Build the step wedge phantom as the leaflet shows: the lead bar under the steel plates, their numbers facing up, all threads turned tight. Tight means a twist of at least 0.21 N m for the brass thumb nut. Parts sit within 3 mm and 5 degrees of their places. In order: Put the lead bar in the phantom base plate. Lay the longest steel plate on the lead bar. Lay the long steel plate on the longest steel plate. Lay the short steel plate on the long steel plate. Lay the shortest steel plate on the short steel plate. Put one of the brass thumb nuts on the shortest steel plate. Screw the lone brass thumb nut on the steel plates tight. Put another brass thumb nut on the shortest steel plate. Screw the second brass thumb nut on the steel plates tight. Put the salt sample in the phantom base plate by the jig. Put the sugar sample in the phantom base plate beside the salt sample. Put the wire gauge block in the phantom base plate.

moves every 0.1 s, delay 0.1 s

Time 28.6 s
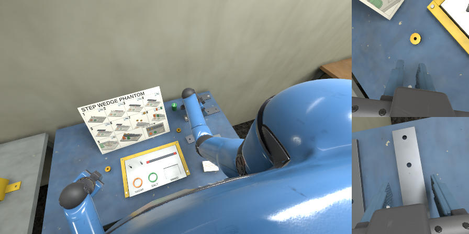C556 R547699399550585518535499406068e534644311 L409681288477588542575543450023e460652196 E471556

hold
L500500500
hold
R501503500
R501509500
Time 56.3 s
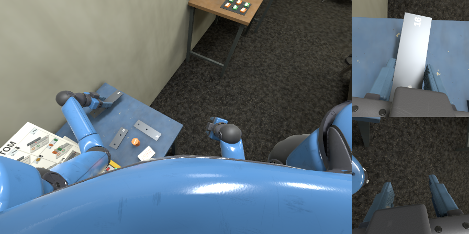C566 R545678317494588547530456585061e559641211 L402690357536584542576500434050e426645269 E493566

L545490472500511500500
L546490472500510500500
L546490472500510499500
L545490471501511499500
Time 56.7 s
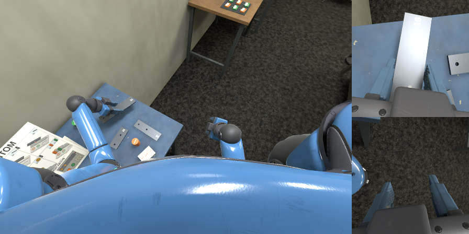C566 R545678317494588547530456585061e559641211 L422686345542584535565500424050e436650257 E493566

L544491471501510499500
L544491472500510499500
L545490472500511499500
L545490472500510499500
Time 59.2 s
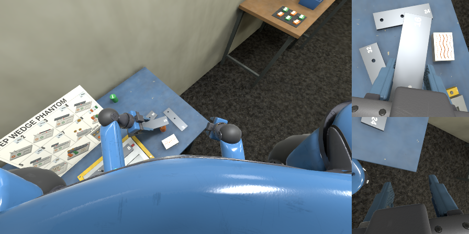C566 R545678317494588547530457585061e560641211 L467678317552583519534500406050e449651232 E493566

B478529574
B479529571
B480527567
B483524561
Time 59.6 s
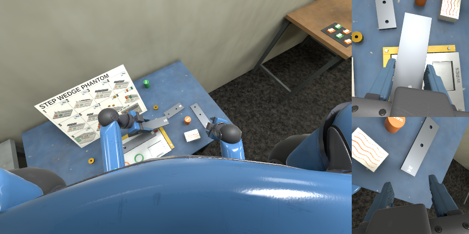C566 R545678317494588547530456585061e560641211 L467678317552583519534500406050e450651232 E493566

B485521552
B488517542
B491512532
B495508520
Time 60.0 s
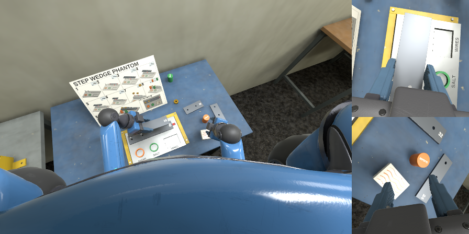C566 R545678317494588547530456585061e560641212 L467678317552583519534500406050e449651231 E493566

hold
hold
hold
hold
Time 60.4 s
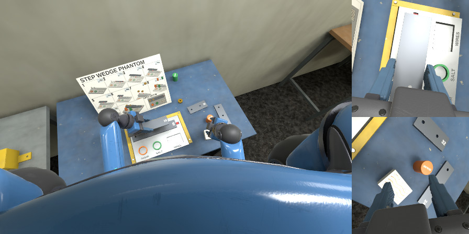C566 R545678317494588547530456585061e559641211 L467678317552583519534500406050e448651230 E493566

hold
hold
L498503498
L499509498500499500500
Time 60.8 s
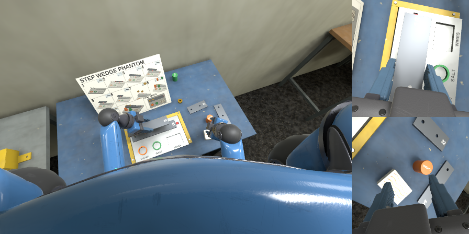C566 R545678317494588547530456585061e559641212 L467679317552583519534500406050e448651230 E493566

L499511498
L499511498500499500500
L499507499
L500502499
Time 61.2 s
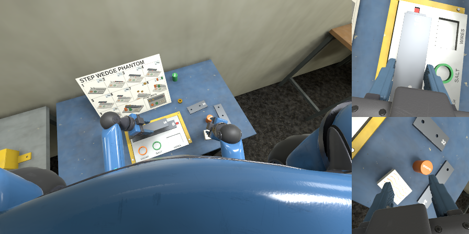C566 R545678317494588547530456585061e558641211 L466684316552583519535500406050e448651227 E493566

hold
hold
hold
L500499500
L500501500
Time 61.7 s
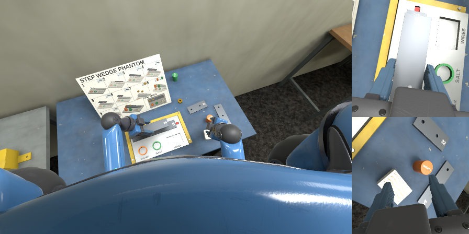C566 R545678317494588547530456585061e559641211 L466685316552583519535500406050e448651227 E493566

L500502499
L500503499
L499503499
L499503500
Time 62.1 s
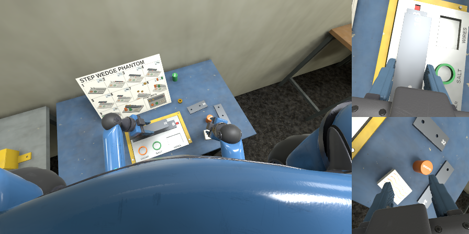C566 R545678317494588547530456585061e559641211 L467687316552583519535500406050e448651227 E493566

L500503500
L500503500
L500503499
L500502499
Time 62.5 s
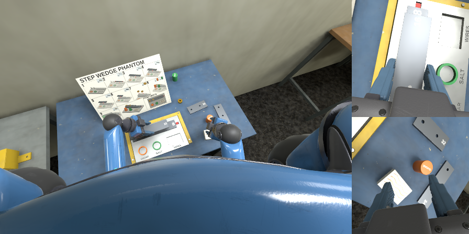C566 R545678317494588547530456585061e559641211 L466689316552584519535500406050e448651227 E493566

L500502499
L500503500
L500504500
L499503500
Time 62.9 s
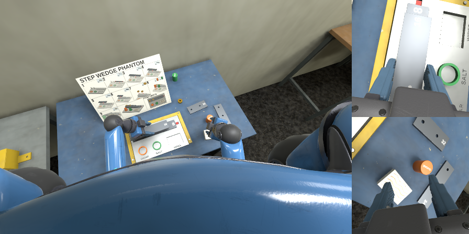C566 R545678317494588547530456585061e559641211 L467691316552583519535500406050e448651226 E493566

L499502499
L500503499
L500503500
L500503500
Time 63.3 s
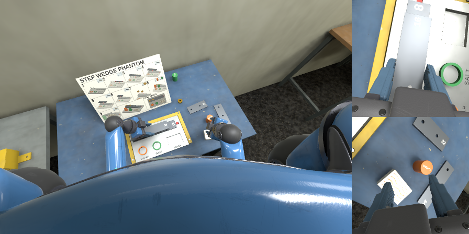C566 R545678317494588547530456585061e559641211 L466694316552583519535500406050e449651226 E493566

L500503500
L500503499
L499503499
L499503499
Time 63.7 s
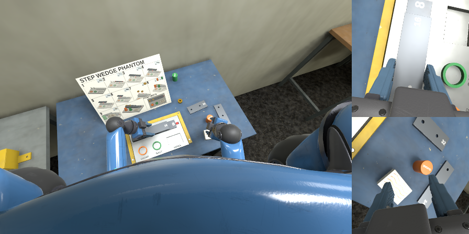C566 R545678317494588547530456585061e559641211 L467696316552583519535500406050e449651226 E493566

L500502500
L500501500
L500500500
hold
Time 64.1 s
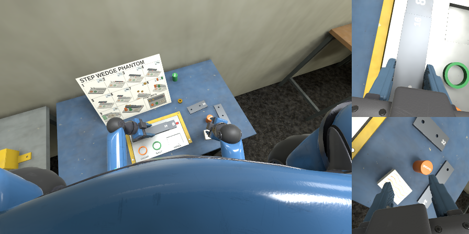C566 R545678317494588547530456585061e559641212 L466698316551584519535500406050e448651226 E493566

hold
L500498500
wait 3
L500500500500500500511
hold
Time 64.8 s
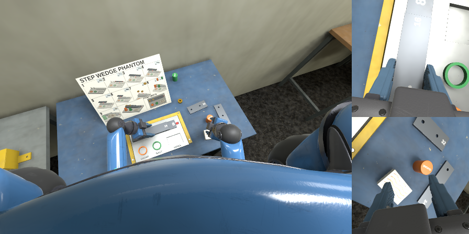C566 R545678317494588547530456585061e559641211 L466698316551584519535500406050e449651226 E493566

hold
hold
hold
hold
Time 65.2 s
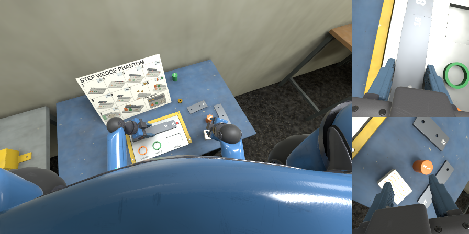C566 R545678317494588547530456585061e559641212 L466698317552584519535500406059e448651226 E493566

R501499501500501500507 L500498499
R503498502500502501500 L500494499
R505497505500504503500 L496487500500499502500
R509496510499508506500 L488478500501498505500
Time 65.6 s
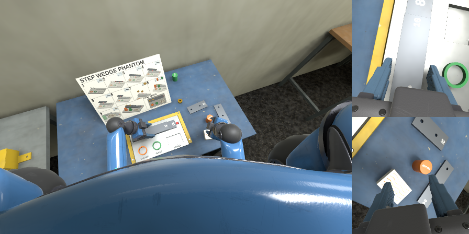C566 R546678318494588547531457585061e558641212 L466697316551584519535500406061e448651226 E493566

R512496513499511507500 L478473501502496509500
R515497515498513508500 L470473502503494512500
R516499517498514509500 L465476501504492514500
R516502517499514509500 L463479501504492515500
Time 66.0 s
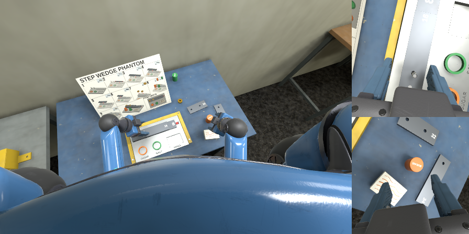C566 R551676323492588547549463579068e551644218 L457686317539589525540507409061e449650225 E493566

R516505516498514509500 L463481501504492515500
R517507516498514509500 L463481501505492514500
R517510517498514509500 L463481501505492514500
R516513517498515509500 L463481501506492514500
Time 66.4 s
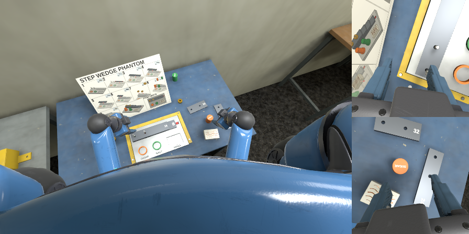C566 R558678331489588546569473567068e547648228 L441676317515593534548523416061e450650224 E493566

R515516516498515509500 L465482502506493514500
R516519516498514509500 L470484501505493512500
R516520516498513509500 L476487501504495509500
R515521515498513508500 L483491501503497507500
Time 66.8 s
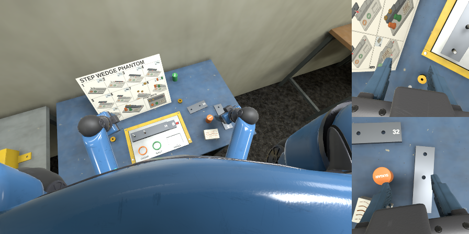C566 R565686338487588546586487550068e547650238 L426669317493590542551540424061e452650223 E493566

R512520512498511506500 L489495501502497505500
R509515509498508505500 L495497500
R506510506499505503500 L498498500
R504507504500503502500
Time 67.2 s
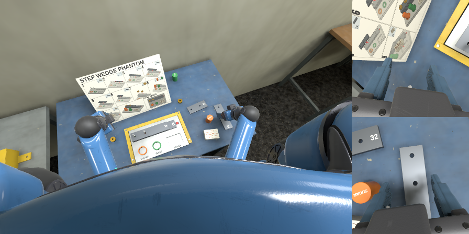C566 R570694344485588545593498535068e549651244 L420666317485588545551546427061e452650223 E493566

R502504502500502501500
R501501501
hold
hold
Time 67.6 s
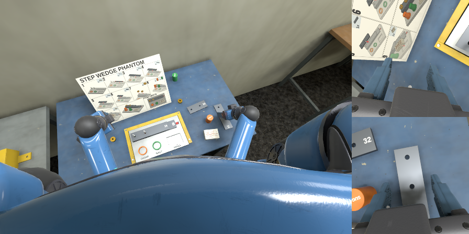C566 R572697345485588545595500532068e549651245 L420666317485588545551546427061e452650223 E493566

R500506499
R500512499499501500500
R500515499
R500515500
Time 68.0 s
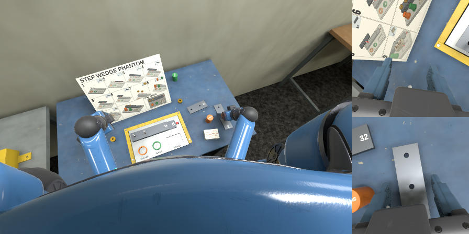C566 R572700345485588545595500532068e549651245 L420666317485588545551546427061e452650224 E493566

R500511500
R500505500
hold
R500500499
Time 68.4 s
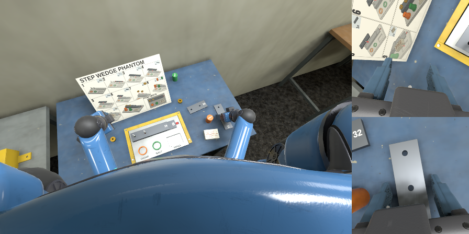C566 R572704345485588545595500532068e549651245 L420666317485588545551546427061e452650223 E493566

R500500499500500500460
R500500500500500500460
R500500500500500500460
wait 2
R500499500500500500460
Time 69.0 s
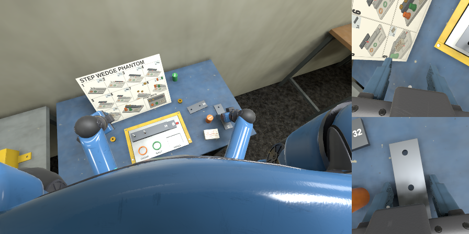C566 R572704345485588545595500532056e549651245 L420666317485588545551546427061e452650223 E493566

R500499500500500500490
R500499500500500500490
R500499500500500500490
R500496500
R500491500
R500484500
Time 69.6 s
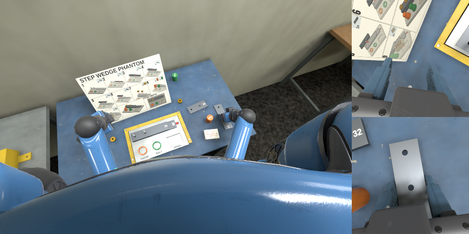C566 R571704345485588545595500531050e549651245 L420666317485588545551546427061e452650223 E493566

R500481500
R500482499
R500486499
R500492500
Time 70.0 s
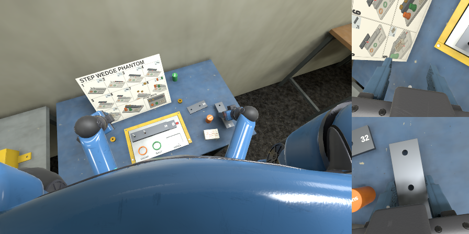C566 R572697345485588545595500532050e549651245 L420666317485588545551546427061e452650223 E493566

R500496500
R500497500
hold
hold
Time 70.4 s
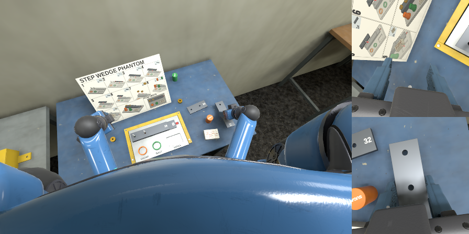C566 R572696345485588545595500532050e549651245 L420666317485588545551546427061e452650223 E493566

hold
R499492499
R495486498500498500500
R484480496500494500500
R473477493501489500500
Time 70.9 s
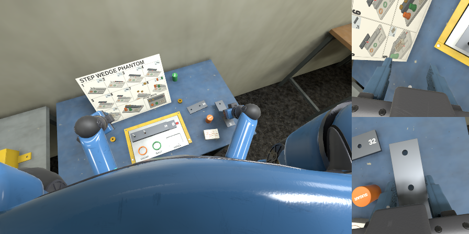C566 R570692344484588544594500534050e549651245 L420666317485588545551546427061e452650223 E493566

R463481490501485500500
R457488488500483500500
R455493488500483501500
R455496488500482501500
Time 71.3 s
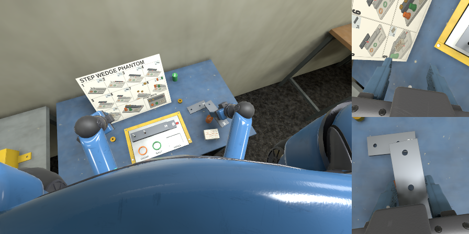C566 R553685340475588540584499554050e550651241 L420666317485588545551546427061e452650223 E493566

R455498488500482501500
R455497488500482500500
R455497488500482500500
R455498487500482501500
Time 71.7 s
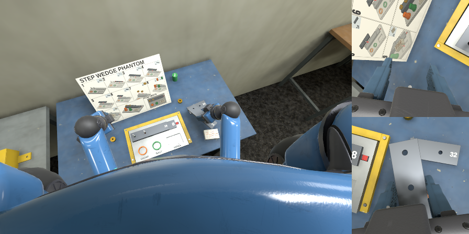C566 R533684335465588531566500575050e552650238 L420666317485588545551546427061e452650223 E493566

R456498487500482501500
R456497488500482501500
R455497488500482501500
R455497487500482501500
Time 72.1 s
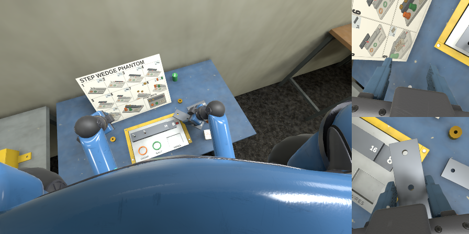C566 R513684329457588520543500590050e556651241 L420666317485588545551546427061e452650223 E493566

R456497487500482500500
R456497488500483500500
R456497488500483501500
R457497487500482501500
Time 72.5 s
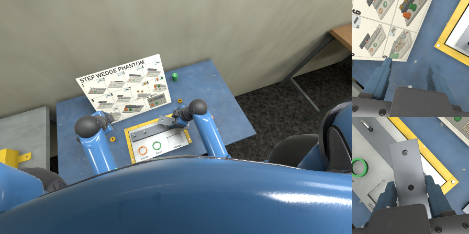C566 R493684323454588508517500599050e556652248 L420666317485588545551546427061e452650223 E493566

R457497487500482501500
R457497488500482501500
R457498488500482500500
R458498488500483500500
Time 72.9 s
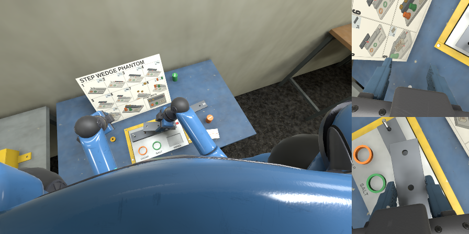C566 R474683318453588495489500599050e550652258 L420666317485588545551546427061e452650223 E493566

R463498489500485501500
R470499491500487501500
R479500494500491500500
R487502497500495500500
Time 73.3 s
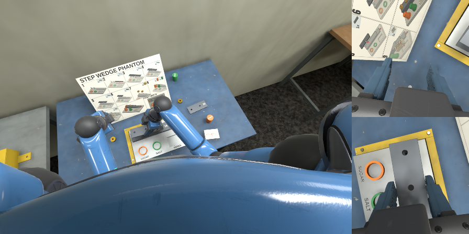C566 R459684313455588485468500595050e542650266 L420666317485588545551546427061e452650223 E493566

R495503499
R499501500
hold
hold
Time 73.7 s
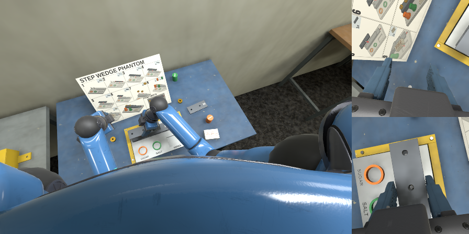C566 R457685312455588483465500594050e539650268 L420666317485588545551546427061e452650223 E493566

R501499500
R501501500
R501502500
R501502500
R500503500
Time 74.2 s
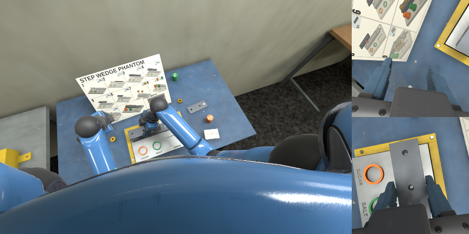C566 R457686312455588483465500594050e539650268 L420666317485588545551546427061e452650223 E493566

R500504500
R501503500
R501503500
R500504500
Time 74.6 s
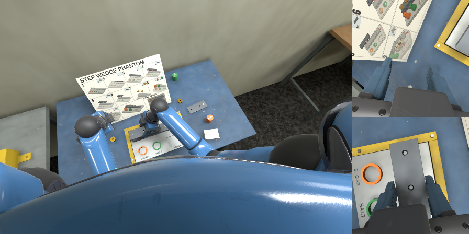C566 R457688312455588483465500594050e540650267 L420666317485588545551546427061e452650223 E493566

R500504500
R500503499
R501503499
R501503500
